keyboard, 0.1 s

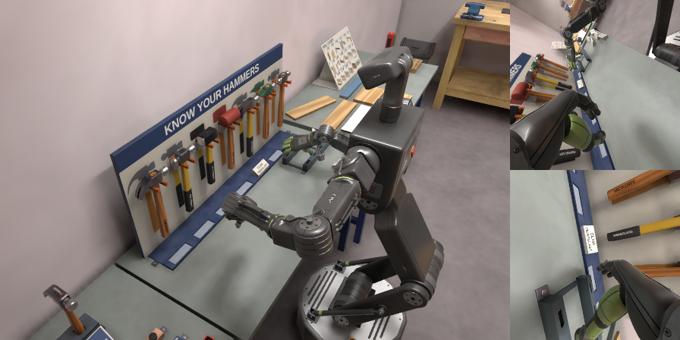R 180 1103 1507, 0 85 53, -100 -2 3, 96, tips 15 -19 119, 21 112 120, 3 113 121, -13 113 118, -28 110 98. L -64 986 953, -29 94 18, -53 0 -85, 29, tips 15 -25 124, 24 -69 125, 6 -69 125, -9 -40 66, -21 -39 59. Base. Camera 1186, -1 62 78, 100 2 0

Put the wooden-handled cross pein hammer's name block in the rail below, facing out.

R> d17 r2 w5 e7 L> x1
